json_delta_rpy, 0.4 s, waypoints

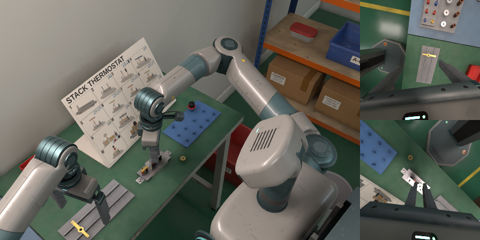R 476 0 87, 0 0 -100, -66 75 0, 18. L 425 298 171, 0 0 -100, 90 43 0, 128. Base. Camera -79 407 1026, 49 -46 -74, -69 -72 -1

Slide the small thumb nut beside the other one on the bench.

{"right": {"position": {"x": -22.5, "y": -29.5, "z": -0.3}, "rotation": {"roll": 0.1, "pitch": 0.4, "yaw": -52.7}, "grip": 0.08}, "left": {"position": {"x": 0.3, "y": 0.2, "z": -0.2}}}
